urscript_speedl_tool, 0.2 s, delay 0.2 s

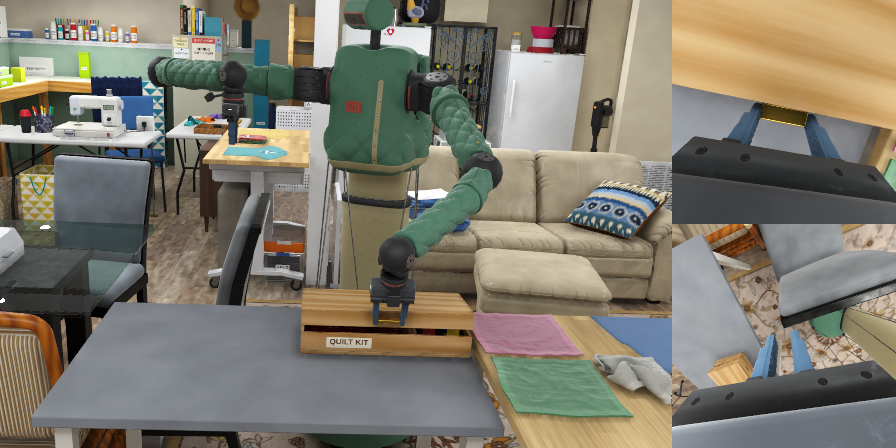R -318 363 2180, 0 100 0, 8 0 100, 20. L 171 723 1624, -1 96 27, 100 0 3, 60. Base. Camera 836, 1 28 96, 100 -5 0

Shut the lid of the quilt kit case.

speedl(in_tool([0.000, 0.000, 0.000, 0.00, 0.00, 0.00]), a=5) # right
rq_move(209) # right
speedl(in_tool([-0.009, 0.000, 0.017, 0.00, 0.00, 0.00]), a=5) # left
rq_move(130) # left
set_base([0.000, 0.000, 0.00])
